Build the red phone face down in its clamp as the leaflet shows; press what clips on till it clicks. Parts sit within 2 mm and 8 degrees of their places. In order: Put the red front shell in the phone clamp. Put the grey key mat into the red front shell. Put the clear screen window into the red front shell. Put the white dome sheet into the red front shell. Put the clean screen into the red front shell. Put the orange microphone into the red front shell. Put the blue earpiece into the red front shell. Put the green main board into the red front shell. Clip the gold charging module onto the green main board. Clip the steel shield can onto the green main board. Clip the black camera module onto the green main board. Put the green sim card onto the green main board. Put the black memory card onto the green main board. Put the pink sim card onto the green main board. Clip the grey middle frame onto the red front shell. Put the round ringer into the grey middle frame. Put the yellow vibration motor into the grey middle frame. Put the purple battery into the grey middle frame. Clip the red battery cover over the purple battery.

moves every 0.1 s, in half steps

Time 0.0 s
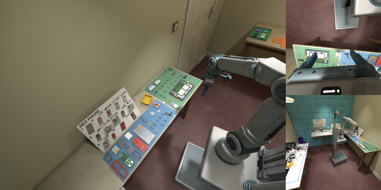C551 R592675393500600501450501413110e612583313

hold
B502500496
B507500487
B515500472
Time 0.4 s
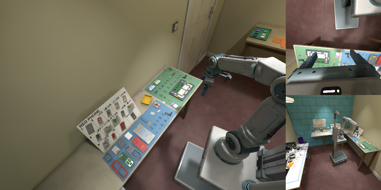C551 R593675394500600501449501414110e611583314

B522499457
R500500503 B529499445
R502500501 B534498436
B538498429
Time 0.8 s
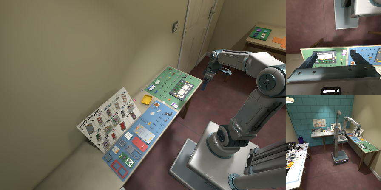C551 R599675405500600501435501424110e604583322

B541497423
R502500501 B542497421
B542497421
B540497425
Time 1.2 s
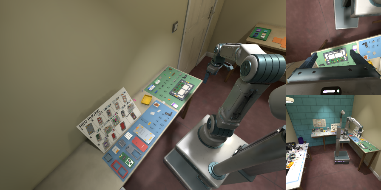C551 R610675419500600501420501440110e597583337

B537497431
B533498439
B527498450
B521499463
